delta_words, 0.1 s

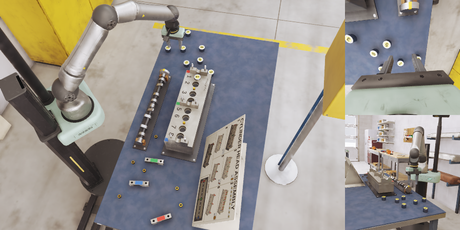R -78 1222 1145, 1 100 3, -96 0 27, 52. Base. Camera 1347, -6 86 51, 100 7 0

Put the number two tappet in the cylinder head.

R left 21 down 22 away 40 tipnear 1 B500500500
